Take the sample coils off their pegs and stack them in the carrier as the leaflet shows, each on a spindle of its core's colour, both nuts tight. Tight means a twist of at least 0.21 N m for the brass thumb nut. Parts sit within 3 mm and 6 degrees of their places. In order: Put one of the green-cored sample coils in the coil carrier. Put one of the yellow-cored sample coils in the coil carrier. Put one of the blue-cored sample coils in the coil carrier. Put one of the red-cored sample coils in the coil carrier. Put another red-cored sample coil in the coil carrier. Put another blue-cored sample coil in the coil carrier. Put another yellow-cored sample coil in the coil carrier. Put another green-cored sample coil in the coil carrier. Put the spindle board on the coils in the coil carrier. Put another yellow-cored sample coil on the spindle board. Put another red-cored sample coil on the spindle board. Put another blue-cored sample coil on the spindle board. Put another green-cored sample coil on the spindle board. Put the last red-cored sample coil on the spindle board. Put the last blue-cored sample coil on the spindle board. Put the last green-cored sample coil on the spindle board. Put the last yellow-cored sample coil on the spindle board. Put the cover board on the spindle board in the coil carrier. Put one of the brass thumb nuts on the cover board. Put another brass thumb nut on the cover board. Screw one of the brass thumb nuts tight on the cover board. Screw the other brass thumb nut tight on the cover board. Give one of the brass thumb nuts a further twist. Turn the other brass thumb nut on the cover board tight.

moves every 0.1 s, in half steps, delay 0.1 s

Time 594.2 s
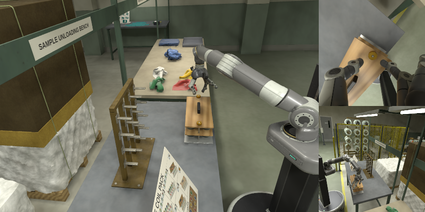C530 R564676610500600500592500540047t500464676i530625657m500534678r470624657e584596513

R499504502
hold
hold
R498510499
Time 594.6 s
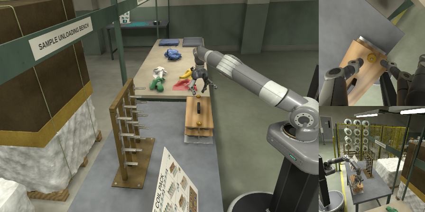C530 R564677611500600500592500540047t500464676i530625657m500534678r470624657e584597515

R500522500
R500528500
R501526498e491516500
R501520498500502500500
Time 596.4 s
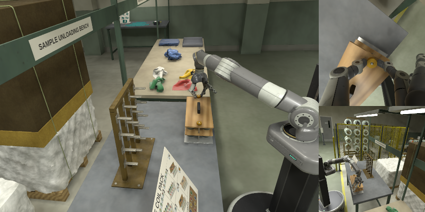C530 R564684611500600500593500536024t500475676i530619662m500523678r470619662e582601515

R500500500500530500500i500492506m500468485r500492506
R500500500500532500500i500492506r500492505
R501500498500532500500i500492505r500492505
R500500500500532500500
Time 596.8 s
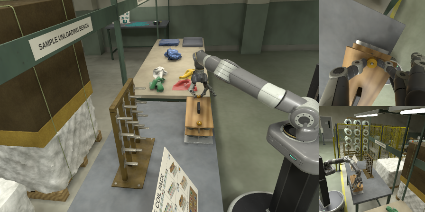C530 R564684611500600500599500515025t500475675i530611668m500523678r470609670e581603515

R500500500500534500500i500497502r500493504
R500500500500532500500i500495503
R500500496498522499500
R501500494498514499500i500498501r500496502
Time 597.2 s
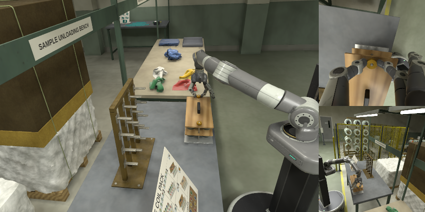C530 R564684612500600500600500494024t500475675i530605672m500523678r470602673e580605515

R500500496500512500500i500499500
R500500496500512500500
R501500494500512500500i500498501r500498501
R500500496500510500500i500496502
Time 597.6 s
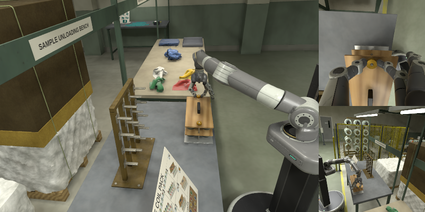C530 R564684612500600500599500485024t500475675i530602673m500523678r470599675e580606515

R500500496500506500500
hold
hold
R501500498i500498501r500499500
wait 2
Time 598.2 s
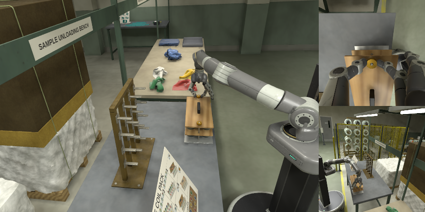C530 R564684612500600500598500480024t500475675i530598675m500523677r470597676e579606514

Rr500498500
R500500500
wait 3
Rt500518493m500472488
Rt500508498m500488496
Rt500499500m500501500
Rt500498500m500502500
Rt500497500m500502500
Rt500496500m500503500
Rt500491500i500512494m500508500r500512494
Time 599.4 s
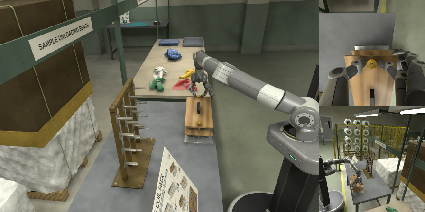C530 R564684612500600500598500480030t500472676i530597676m500526678r470594676e580606514

Rt500490500i500517490r500517491
Rt500490500i500515491r500521488
Rt500493500i500507494r500515491
Rt500496500i500514489r500512492
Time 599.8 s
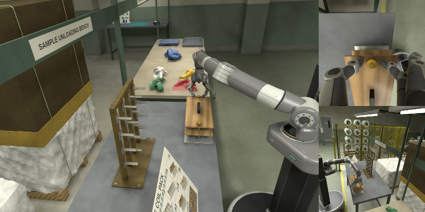C530 R564684612500600500598500480045t500464676i530610669m500533678r470610668e580606515

Rt500499500i500513489r500509493
Rt500504499i500511491m500495499r500504496
Rt500508499i500502498m500490498r500499501
Rt500511498i500496503m500485496r500493505
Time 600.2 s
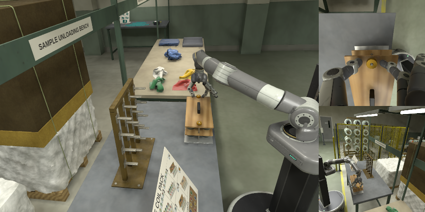C530 R564684612500600500598500480045t500462675i530621660m500531677r470623659e580606515

Rt500501501i500503497m500500501r500502498
Rt500506501
Rt500509501
Rt500511501
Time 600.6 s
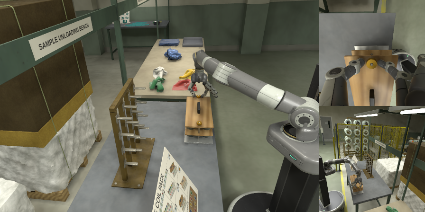C530 R564684612500600500598500480035t500469676i530623658m500528678r470623658e580606514

Rt500505500m500499500
Rt500504498i500497502m500488497r500497502
Rt500511495i500493506m500476492r500493506
R503500499t500519491i500492506m500467486r500492506
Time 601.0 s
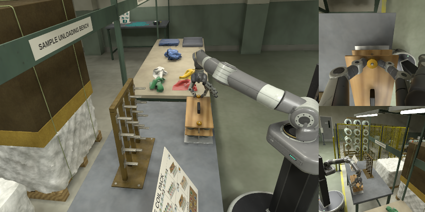C530 R564684612500600500598500480027t500474676i530622659m500525677r470622659e580606514

Rt500520492i500492506r500492506
R499500497500508500500t500522491i500492506m500469486r500492506
R499498497500516500500i500492505r500492505
R499498497500520500500i500492505r500492505
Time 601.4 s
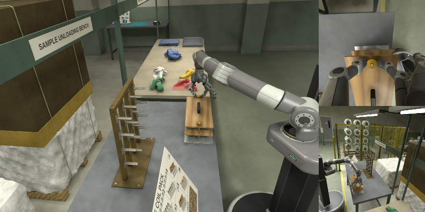C530 R564684612500600500597500476024t500475675i530613666m500523677r470613666e579606514

R499498497500522500500i500492505r500492505
R499498497500522500500i500492505r500492505
R501498498500520500500i500492504r500492504
R501500498500514500500i500491504m500468486r500492504
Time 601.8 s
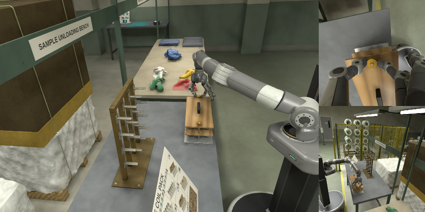C530 R564684611500600500593500463025t500475675i530604671m500523677r470604671e579607514

Ri500493504r500493503
hold
hold
R500498500500512500500
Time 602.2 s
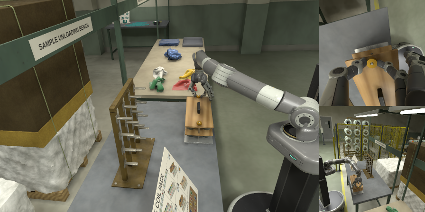C530 R564684611500600500591500459025t500475675i530596676m500523677r470596675e578608514

R500498500500522500500
R500500500499524502500
R501500498499522502500
R499500497500514500500
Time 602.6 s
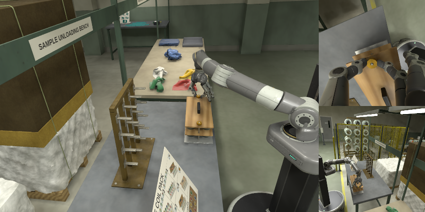C530 R564684612500600500585500447025t500475675i530595677m500523677r470595676e578609514

hold
hold
R498500495500514500500
R496498494500526500500
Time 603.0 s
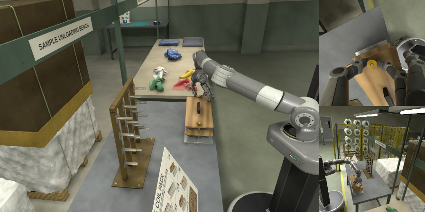C530 R564684612501600500582500443024t500475675i530595677m500523677r470595676e578609514

R496500494499530502500
R494500493499530502500
R494500493499530502500
R495500496500530500500
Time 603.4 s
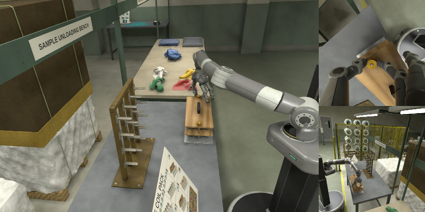C530 R564684612500600500567500426024t500475675i530595677m500523677r470595676e577611514

R497500497500530500500
R497500497500528500500
R497500497500518500500
hold
